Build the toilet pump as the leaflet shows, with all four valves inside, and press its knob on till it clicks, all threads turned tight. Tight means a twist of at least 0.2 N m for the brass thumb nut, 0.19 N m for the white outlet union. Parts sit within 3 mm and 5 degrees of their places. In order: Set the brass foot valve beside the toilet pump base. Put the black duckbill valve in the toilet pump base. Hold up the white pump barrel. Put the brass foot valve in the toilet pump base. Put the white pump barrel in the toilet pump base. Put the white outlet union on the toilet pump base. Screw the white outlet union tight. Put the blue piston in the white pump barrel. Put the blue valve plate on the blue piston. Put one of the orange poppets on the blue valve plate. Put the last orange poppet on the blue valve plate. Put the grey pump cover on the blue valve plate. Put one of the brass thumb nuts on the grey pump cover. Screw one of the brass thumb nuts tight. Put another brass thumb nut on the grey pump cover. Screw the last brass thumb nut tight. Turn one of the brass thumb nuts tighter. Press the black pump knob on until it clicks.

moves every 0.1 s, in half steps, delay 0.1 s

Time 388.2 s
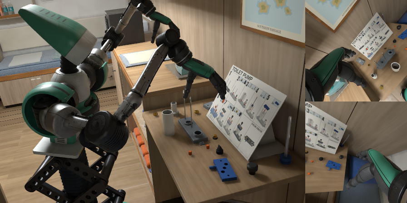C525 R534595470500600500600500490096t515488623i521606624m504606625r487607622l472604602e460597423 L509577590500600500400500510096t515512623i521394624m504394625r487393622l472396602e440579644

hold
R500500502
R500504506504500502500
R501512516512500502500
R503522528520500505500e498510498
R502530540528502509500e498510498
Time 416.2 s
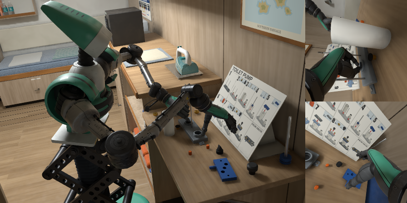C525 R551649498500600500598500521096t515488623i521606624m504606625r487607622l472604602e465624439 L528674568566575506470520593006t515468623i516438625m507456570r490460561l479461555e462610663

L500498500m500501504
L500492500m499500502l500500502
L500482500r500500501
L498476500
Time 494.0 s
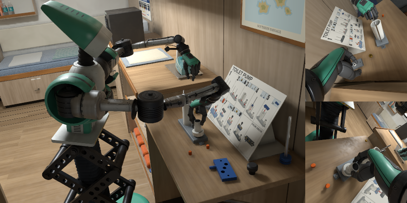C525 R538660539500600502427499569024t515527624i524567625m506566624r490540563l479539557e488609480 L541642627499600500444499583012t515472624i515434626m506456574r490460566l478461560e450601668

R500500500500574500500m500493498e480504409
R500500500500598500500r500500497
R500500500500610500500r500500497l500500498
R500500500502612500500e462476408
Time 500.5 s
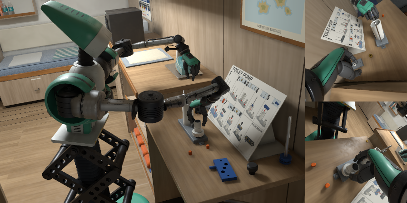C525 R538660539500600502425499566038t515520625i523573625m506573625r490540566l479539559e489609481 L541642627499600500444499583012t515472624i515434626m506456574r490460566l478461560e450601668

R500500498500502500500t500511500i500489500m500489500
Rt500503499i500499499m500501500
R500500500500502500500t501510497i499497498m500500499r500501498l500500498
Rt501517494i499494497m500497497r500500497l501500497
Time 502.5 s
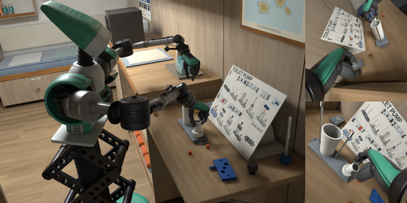C525 R537661538500600503594499535024t514526624i524566625m506564624r490542556l478542551e480598453 L540642627499600501444499583012t515472624i515434626m506456574r490460566l478461560e450601668

R506498500498612500500
R506498500498614500500t506519495m500496499r500501500e536502591
R506498500498616500500
R506498500498614502500
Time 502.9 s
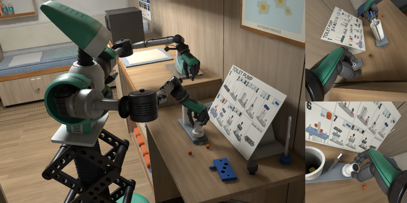C525 R537661538500600503595501470024t513526624i524565625m506564624r490543556l478542551e485598464 L540642627499600501444499583012t515472624i515434626m506456574r490460566l478461560e450601668

R504498500498600502500e518520591
R504498500496580502500
R504498498496552502500t508520495
hold
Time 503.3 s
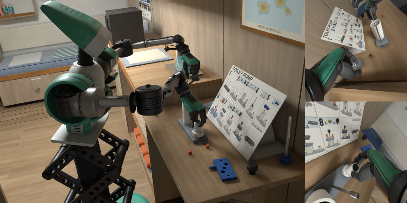C525 R537661538501600502551501414024t512526624i523565625m506564624r490543556l478542551e489603482 L540642627499600501444499583012t515472624i515434626m506456574r490460566l478461560e450601668

R504498498500508500500
Rt509520495
hold
R502500500500500500500
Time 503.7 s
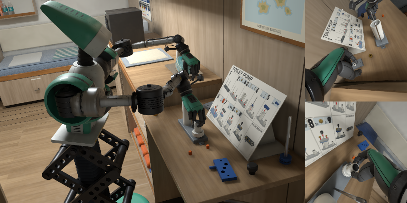C525 R537661538501600502546502411024t513526625i523565625m506564624r490543556l478542551e489603483 L540642627499600500444499583012t515472624i515434626m506456574r490460566l478461560e450601668

hold
hold
hold
R506498498t507516496i499493498m500496499
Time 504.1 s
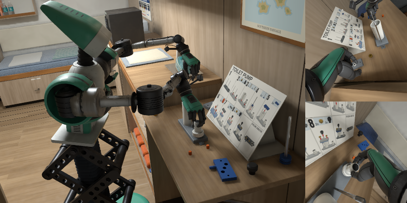C525 R537661538502600503547502412024t514526625i524566625m506564624r490543556l478542551e489603483 L540642627499600500444499583012t515472624i515434626m506456574r490460566l478461560e450601668

R508498498498500502500t503506499i500497500m500499500
Rt500499500i500501500m500501500
Rt500499500i500502500
R504498498t500499500i500503500m500502500
R502498498500496502500t501499500i500503500m500503500
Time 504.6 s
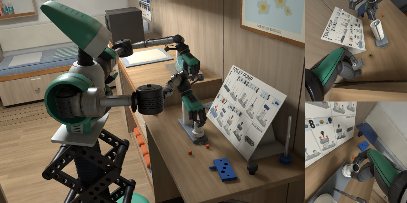C525 R538661538501600502547501412028t514523625i524567625m506566625r490543556l478542551e489603483 L541642627499600500444499583012t515472624i515434626m506456574r490460566l478461560e450601668

R500498498500476502500t501497499i500505500m500505500r500500501l500500501
R500498498500454500500t502494499i500507500m500508500r500498503
R500500500500424498500t501494499i500506500r500499503l501498505e490480438
R500500500500404500500t501497500m501505500r500498506l500499503
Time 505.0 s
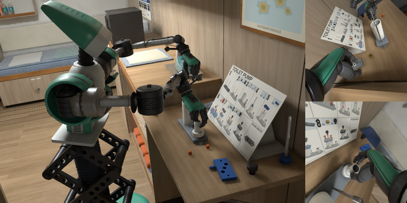C525 R538661538501600502565501424039t515518624i524573625m506572625r490542558l478541552e488601476 L541642627499600500444499583012t515472624i515434626m506456574r490460566l478461560e450601668

R500500500500392500500l501498505
R500500500500388500500t500501500r500500504l500499504e470486407
R498502500500386498500r500500502l501499504
R498500502502388498500t500501500r500500502l500500502e463494420
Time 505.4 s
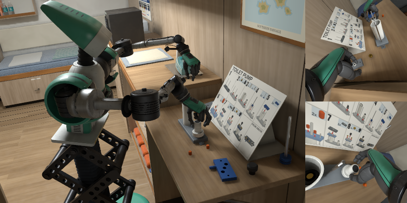C525 R538661538500600501599500488044t515517624i524575625m507576625r490541564l479539558e483598459 L541642627499600500444499583012t515472624i515434626m506456574r490460566l478461560e449601668

R498500502502390500500
R500498500502392500500r500500502e474492455
R502500500502400500500r500499501
R502498500502410498500
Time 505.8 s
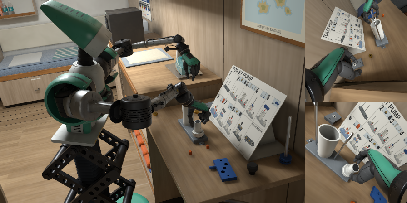C525 R538661538500600500586500552043t515518624i524575625m507576625r490541565l478539559e478597450 L541642627499600500444499583012t515472624i515434626m506456574r490460566l478461560e449601668

R500498502504414500500
R500500502502414500500e508560512
R500500502502410500500
R498502502502404500500
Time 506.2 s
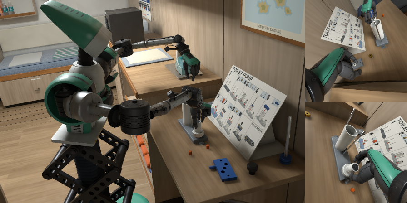C525 R538661539501600501533499594043t515518624i524575625m507576625r490540566l478539559e479607451 L541642627499600500444499583012t515472624i515434626m506456574r490460566l478461560e450601668

R500498502502394500500
R498498502500388500500
R498498502500388500500
R498498502500404500500
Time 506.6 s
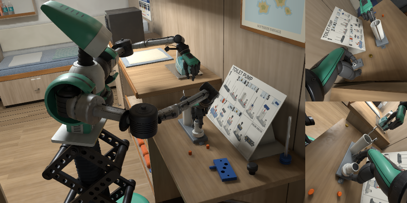C525 R538661539501600502471499596043t515518624i524575625m507576625r490540566l478539559e484611463 L541642627499600501444499583012t515472624i515434626m506456574r490460566l478461560e449601668

R498498500500424500500e522480593
R498498498498454500500
R500498498498480500500
hold
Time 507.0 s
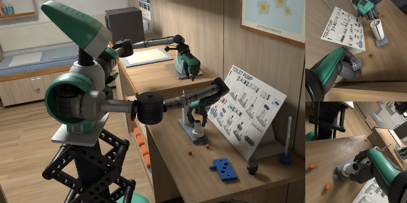C525 R537661539500600503425498566043t515518624i524575625m507576625r490540566l478539559e488609481 L541642627499600500444499583012t515472624i515434626m506456574r490460566l478461560e450601668

hold
hold
Rt500504500i500496500m500497500
Rt500509500i500491500m500491500
R500500500498502498500t500512500i500488500m500489500
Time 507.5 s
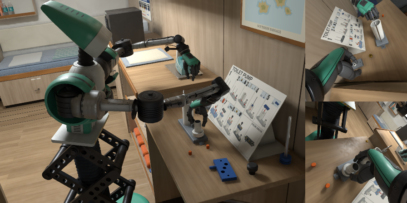C525 R538661539500600502425499566042t515518624i524575625m507575625r490540566l478539559e489609481 L541642627499600500444499583012t515472624i515434626m506456574r490460566l478461560e450601668

Rt500511500i500489500m500489500
R500500500500502500500t500505500i500499500m500496500
R500500498t500502499i499497499m499500500
R500500498500502500500t501509497i499494498m499497498r500501498l501500499
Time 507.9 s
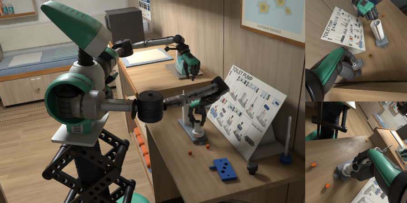C525 R538661539501600502426499567026t515526625i524567626m507566626r490540566l478539559e488609481 L540642627499600500444499583012t515472624i515434626m506456574r490460566l478461560e450601668

R500500500500506500500t501516495i499490497m499494497r500500497l501500497
R500500500500522500500t502517495i499489497m500493497
R500500500500544500500t502517495i498489497m500493497r500500497
R500500500500574500500m500493498r500500497l501500498
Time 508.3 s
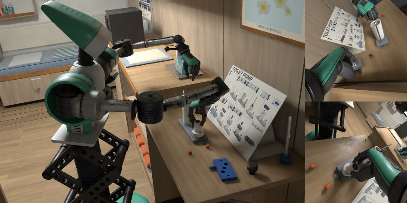C525 R538661539501600502430499571024t515527624i525567626m506565625r490540563l479539557e488610479 L541642627499600500444499583012t515472624i515434626m506456574r490460566l478461560e450601668

R500502500500598500500t502511497i498492498m500495499l501501498e468500391
R500502498502610500500t502512497r500500497l500500498
R502502498502612500500t502514497i499491498l500500498
R502502500502604500500t503517496i499490498m500494498r500501497l500500498e467466429
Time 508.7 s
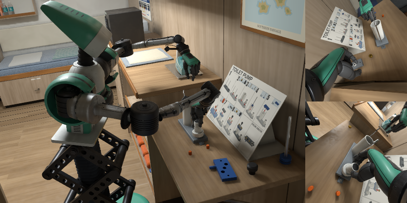C525 R538661539501600501493499600024t514526624i524566626m506565625r491540560l479540554e481609455 L540642627499600500444499583012t515472624i515434626m506456574r490460566l478461560e449601668

R502502500502596502500i498490497l500501498
R502502500502590502500t503518495
R502502500500586500500r499501498l500501499
R502500500500586500500
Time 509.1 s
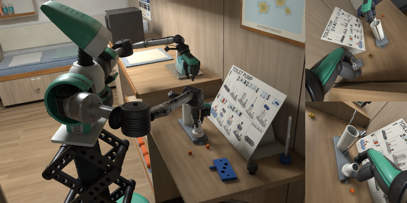C525 R538661538500600502555498583024t514526624i524565625m506564625r491541558l479540552e477600448 L540642627499600500444499583012t515472624i515434626m506456574r490460566l478461560e450601668

R502500500500590500500
R504500500500598500500t504518495r500502499l500501499
R504500500498604500500
R504500500498610500500
